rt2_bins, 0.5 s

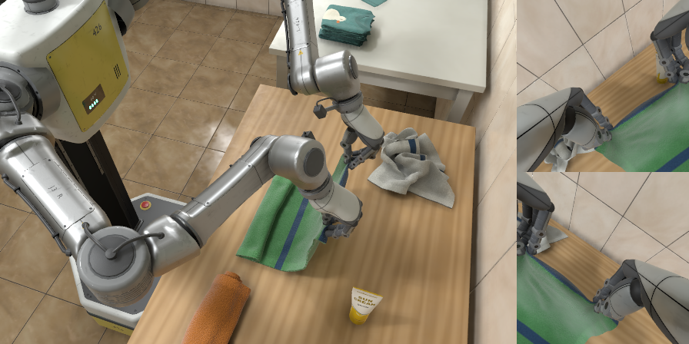R 715 -118 200, -16 7 -99, 99 1 -16, 0, tips 17 42 135, 26 54 136, 5 54 135, -11 51 131. L 726 64 201, -16 -5 -99, -98 13 15, 0, tips 17 -41 135, 26 -54 136, 2 -52 134, -11 -49 131. Base. Camera 742 -630 990, -22 59 -78, 95 32 -3

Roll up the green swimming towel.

0 74 131 160 128 148 125 255 128 128 128 128 128 128 128 128 128 128 128 128 73 131 160 131 149 133 255 128 128 128 128 128 128 128 128 128 128 128 128 128 128 128
